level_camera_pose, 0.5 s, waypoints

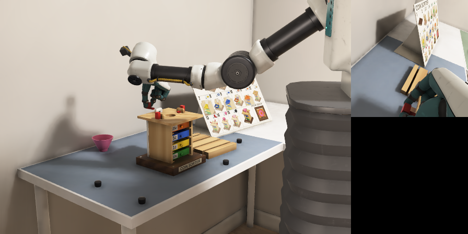R -93 320 1464, -26 94 22, 65 0 76, 3, tips 16 33 124, 16 58 125, 7 44 65, -10 43 57, -22 42 52. Base. Camera 516, 0 24 97, 100 1 0
R477580616474594522565500576003t500500500i500500500m500500500r500500500l500500500 B500500500

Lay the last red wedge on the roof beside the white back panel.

R477580616474594522565500576000t500506498i501494498
